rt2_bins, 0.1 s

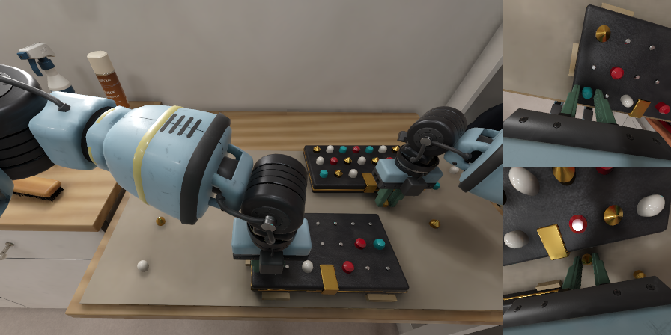R 512 -325 24, 0 0 -100, 0 -100 0, 20. L 346 -28 57, -1 0 -100, -2 -100 0, 28. Base. Head 0 46. Camera 183 0 479, 70 0 -72, 0 -100 0

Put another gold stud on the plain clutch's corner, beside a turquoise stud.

0 128 128 128 128 128 128 255 128 128 128 128 128 128 178 128 128 128 128 128
